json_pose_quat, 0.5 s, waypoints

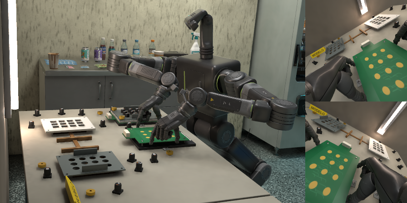R 377 47 32, 7 20 -98, 96 -26 2, 64, tips 13 -9 122, 16 96 126, 6 44 74, -10 40 66, -21 39 60. L 426 230 34, -3 -19 -98, -97 24 -2, 65, tips 13 9 123, 16 -98 126, 7 -44 75, -10 -40 66, -22 -39 60. Base. Camera 1304 1399 568, -55 -79 -25, -83 56 6
{"right": {"position": [0.377, 0.047, 0.032], "rotation": [0.057, -0.790, -0.604, -0.091], "gripper": 0.064, "thumb": [0.013, -0.009, 0.122], "index": [0.016, 0.096, 0.126], "middle": [0.006, 0.044, 0.074], "ring": [-0.010, 0.040, 0.066], "little": [-0.021, 0.039, 0.060]}, "left": {"position": [0.426, 0.230, 0.034], "rotation": [0.070, 0.614, -0.784, 0.066], "gripper": 0.065, "thumb": [0.013, 0.009, 0.123], "index": [0.016, -0.098, 0.126], "middle": [0.007, -0.044, 0.075], "ring": [-0.010, -0.040, 0.066], "little": [-0.022, -0.039, 0.060]}, "base": [0.000, 0.000, 0.000]}

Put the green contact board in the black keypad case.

{"right": {"position": [0.378, 0.052, 0.026], "rotation": [0.063, -0.787, -0.607, -0.090], "gripper": 0.062, "thumb": [0.019, -0.008, 0.123], "index": [0.020, 0.095, 0.126], "middle": [0.006, 0.043, 0.075]}, "left": {"position": [0.424, 0.225, 0.028], "rotation": [0.075, 0.607, -0.788, 0.065], "gripper": 0.062, "thumb": [0.019, 0.008, 0.123], "index": [0.021, -0.094, 0.127], "middle": [0.006, -0.044, 0.075], "little": [-0.021, -0.038, 0.060]}}
